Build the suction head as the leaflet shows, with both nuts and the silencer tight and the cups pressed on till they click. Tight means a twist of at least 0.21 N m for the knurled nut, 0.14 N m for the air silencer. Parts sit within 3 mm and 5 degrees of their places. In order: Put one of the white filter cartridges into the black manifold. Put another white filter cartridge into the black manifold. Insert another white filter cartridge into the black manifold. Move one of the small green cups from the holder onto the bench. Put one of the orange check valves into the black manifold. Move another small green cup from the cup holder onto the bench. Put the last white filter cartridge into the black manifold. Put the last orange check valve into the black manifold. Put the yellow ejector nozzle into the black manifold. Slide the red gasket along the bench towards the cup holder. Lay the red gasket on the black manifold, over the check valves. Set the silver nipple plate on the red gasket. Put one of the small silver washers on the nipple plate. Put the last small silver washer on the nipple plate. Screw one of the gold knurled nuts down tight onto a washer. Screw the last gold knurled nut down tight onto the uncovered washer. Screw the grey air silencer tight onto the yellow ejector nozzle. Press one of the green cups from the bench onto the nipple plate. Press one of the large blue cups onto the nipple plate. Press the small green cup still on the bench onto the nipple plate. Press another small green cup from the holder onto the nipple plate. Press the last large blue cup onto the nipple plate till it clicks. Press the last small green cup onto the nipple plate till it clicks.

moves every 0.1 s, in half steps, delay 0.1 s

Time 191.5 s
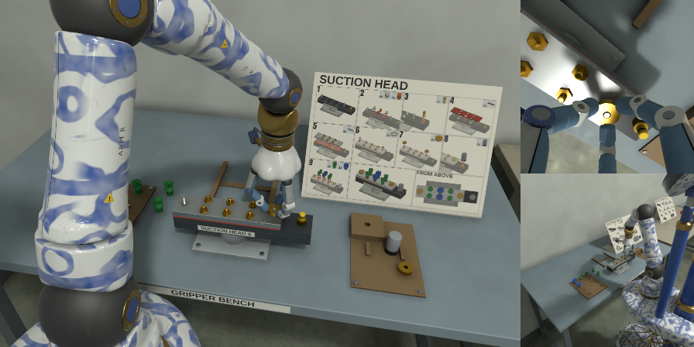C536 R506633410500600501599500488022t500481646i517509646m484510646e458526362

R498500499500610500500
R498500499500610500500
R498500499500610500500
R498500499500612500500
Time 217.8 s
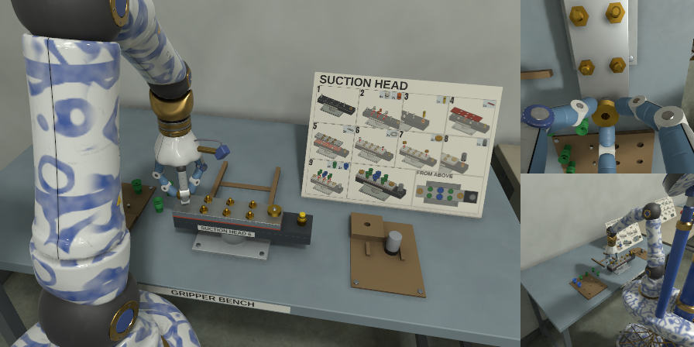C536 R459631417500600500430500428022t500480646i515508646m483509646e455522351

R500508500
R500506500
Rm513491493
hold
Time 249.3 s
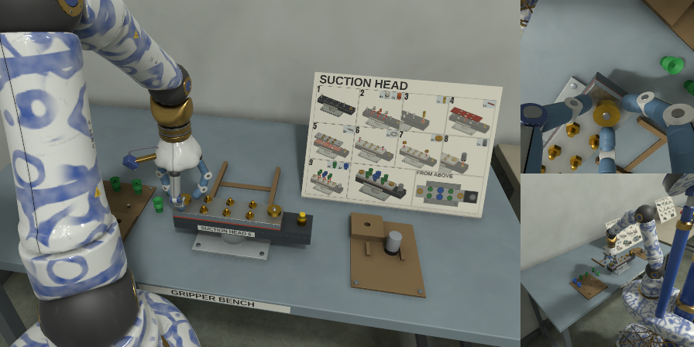C536 R459634418500600500495500600037t500474646i523513646m477513646e444522354

R500500500500398500500
R500500500500398500500e501500498
R500500500500396500500
R500500500500396500500
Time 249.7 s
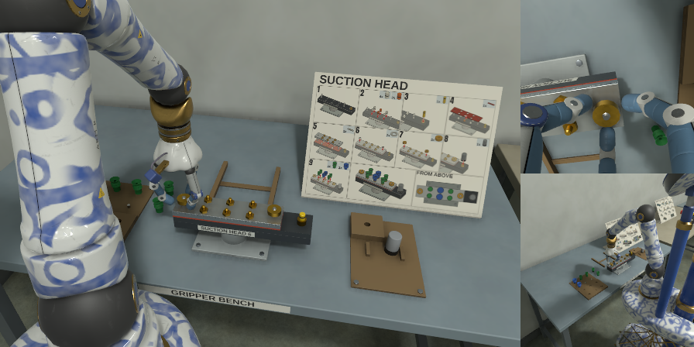C536 R459634418500600500427500569037t500474646i523513646m477513646e445522354

R500498500500404500500
R500498500500440500500
hold
hold
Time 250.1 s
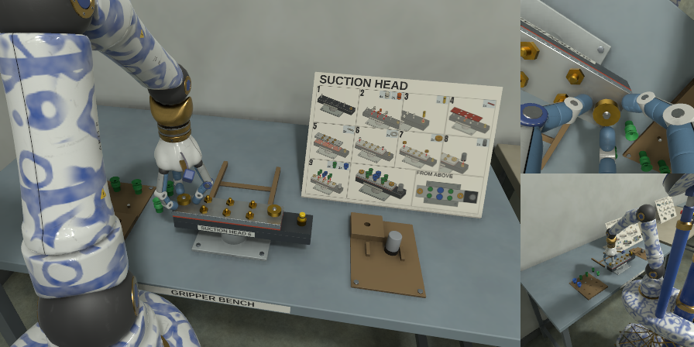C536 R459634418500600500401500511037t500474646i523513646m477513646e446522354

hold
Rt500504500i496498500m503498500
hold
Rt500504500i496498500m504498500
Rt500504500i496498500m504498500
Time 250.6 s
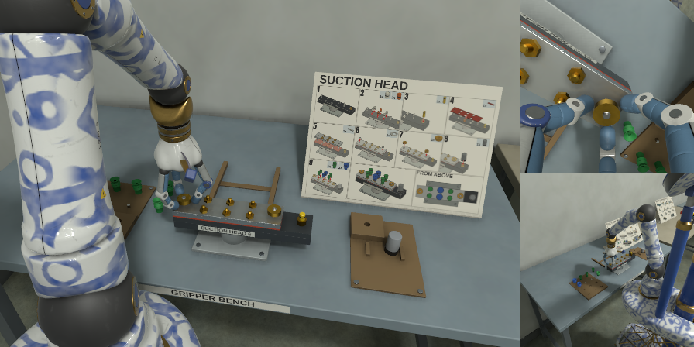C536 R459634418500600500401500510031t500477646i520512646m479512646e446522354

Rt500504500i496498500m504498500
Rt500499500i496498500m504498500
Rt500501500i499499500m500499500
R500500500500506500500t500507497i492495496m507495496
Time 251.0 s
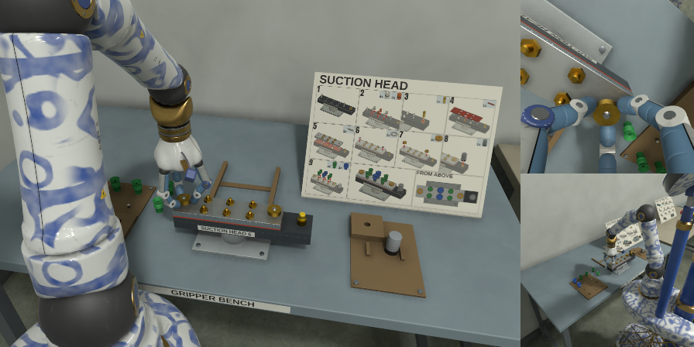C536 R459634418500600500401500510025t500478647i517510647m483510647e446522354

R500500500500542500500t500514494i485491491m515491492
R500500500500580500500t500517492i480489488m519489489
R500500500500598500500
R500498500500600500500
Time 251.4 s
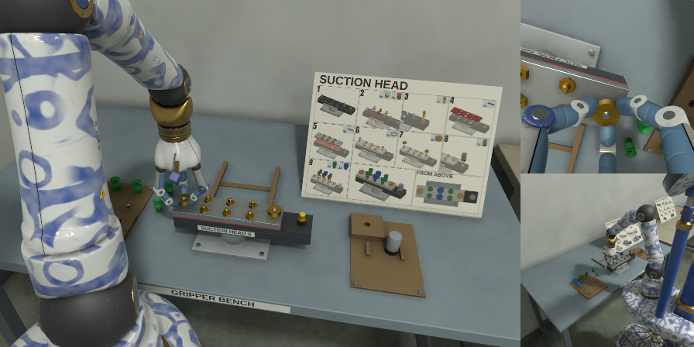C536 R459634418500600500412500548022t500480646i516509646m484510646e446522354

R500498500500602500500i482489489m517488489
R500500500500602500500
R498500499500602500500
R498498499500598500500e484500501
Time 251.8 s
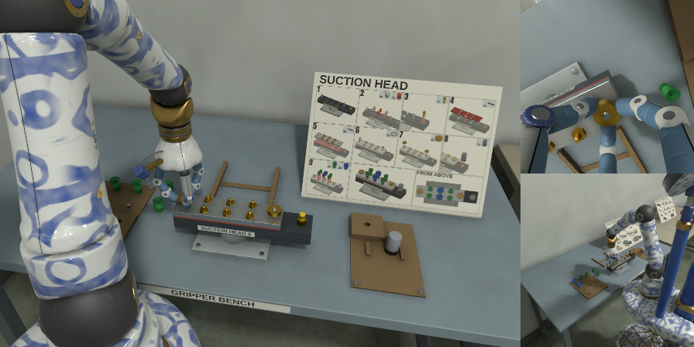C536 R459634418500600500469500595022t500480646i516509646m484510646e444522355

R498498499500576500500
R498498499500554500500
R498498499500544500500
R498500499500540500500
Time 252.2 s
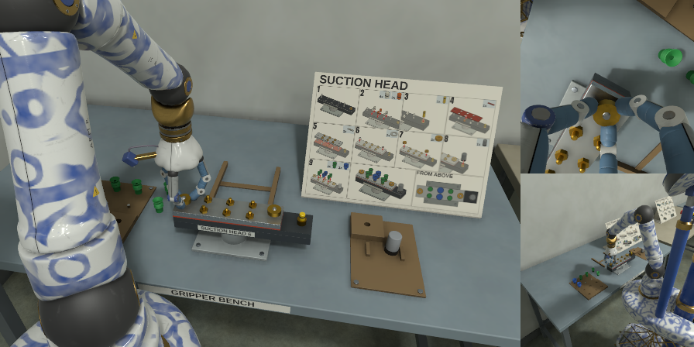C536 R459634418500600500516500599022t500481646i516509646m485511646e442523355

R498500499500540500500m516486490
R498498499500542500500
R497498500500542500500
R497500500500540500500i480491489m515484490
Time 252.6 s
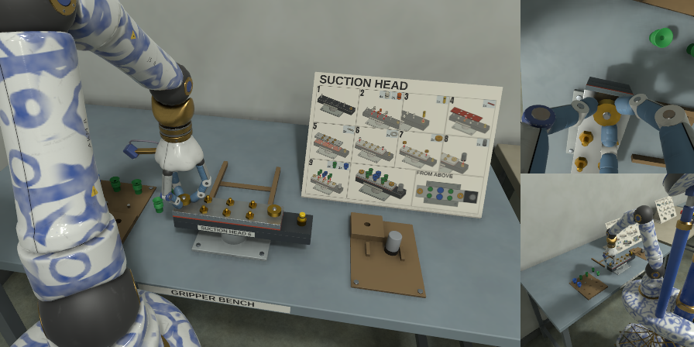C536 R459634418500600500545500589022t500480646i517508646m485511646e441523355

R497500500500540500500
R497500500500540500500
R497500500501530498500i479493489m514484490
R496500502501520498500
